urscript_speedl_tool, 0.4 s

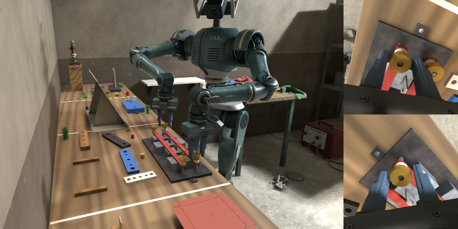R -28 410 1158, -1 100 0, 98 1 -19, 37. L 93 412 844, -1 100 0, -87 -1 -50, 36. Base. Camera 1344, 0 30 95, 100 -1 0

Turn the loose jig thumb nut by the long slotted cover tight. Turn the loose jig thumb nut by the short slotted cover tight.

speedl(in_tool([0.000, 0.000, 0.000, 0.00, 0.00, -0.12]), a=5) # right
rq_move(169) # right
speedl(in_tool([0.000, 0.000, 0.000, 0.00, -0.02, -0.09]), a=5) # left
rq_move(171) # left
set_base([0.000, 0.000, 0.000])
